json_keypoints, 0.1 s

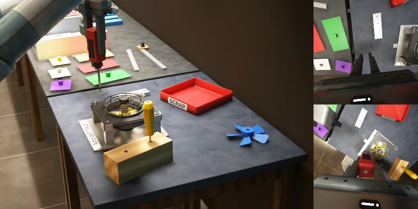R 474 77 265, 0 0 -100, 46 -89 0, 42. L 517 298 129, 0 0 -100, 12 -99 0, 22. Base. Camera 139 -1435 777, 30 86 -42, 94 -35 -3
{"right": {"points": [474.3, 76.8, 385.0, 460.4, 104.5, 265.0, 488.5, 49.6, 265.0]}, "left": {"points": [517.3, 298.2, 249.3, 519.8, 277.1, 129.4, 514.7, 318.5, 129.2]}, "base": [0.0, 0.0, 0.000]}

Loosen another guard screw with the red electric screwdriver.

{"right": {"points": [529.3, 76.9, 395.0, 518.1, 100.0, 275.0, 541.5, 54.2, 275.1]}, "left": {"points": [517.2, 298.1, 249.0, 519.8, 276.9, 129.1, 514.6, 318.3, 128.9]}}
